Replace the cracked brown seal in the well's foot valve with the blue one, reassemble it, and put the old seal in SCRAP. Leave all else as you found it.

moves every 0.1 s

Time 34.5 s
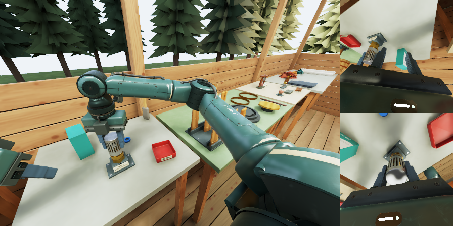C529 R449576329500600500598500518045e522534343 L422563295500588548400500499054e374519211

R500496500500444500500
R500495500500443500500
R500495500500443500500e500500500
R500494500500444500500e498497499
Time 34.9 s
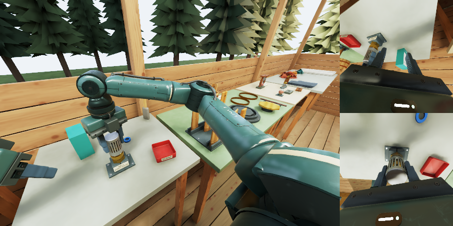C529 R449576329500600500552500585045e521535343 L422563295500588548400500499054e374519211

R500495500500448500500e500500500
R500498499500467500500e499502500
R500499500500487500500
hold
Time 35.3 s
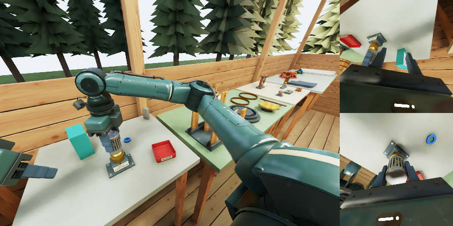C529 R448575329500600500505500600045e521535343 L422563295500588548400500499054e374520212

hold
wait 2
R501500500
R501501499
hold
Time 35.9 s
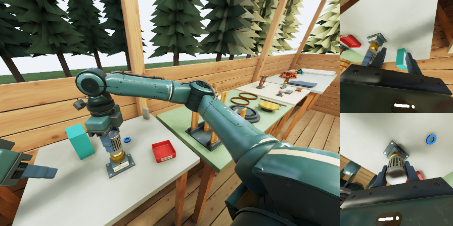C529 R449575329500600500505500600045e521535343 L422563295500588548400500499054e374519212

R500500500
hold
hold
R500495500
R500490500
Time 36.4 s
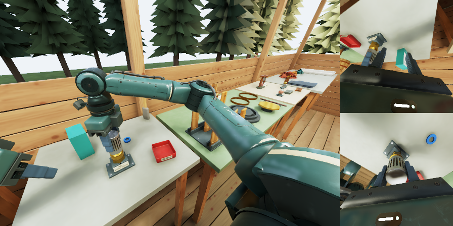C529 R449574329500600500505500600045e521535343 L422563295500588548400500499054e374519212

R500483500500501500500
R500479499500502500500
R500475499500504500500e499479496
R500475500500506500500e501474495
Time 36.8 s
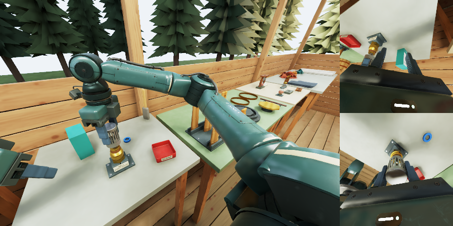C529 R449565329500600500509500600045e520530342 L422563295500588548400500499054e374519212

R500480500500506500500e501481496
R500487500500504500500
R500494500500502500500
hold
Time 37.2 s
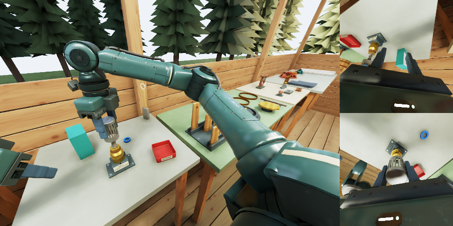C529 R449560329500600500514500599045e521525340 L422563295500588548400500499054e374519212

hold
R503499505500501500500 L504500505500500500508
R508498512500503500500 L509500511
R517498523500506500500 L517499521
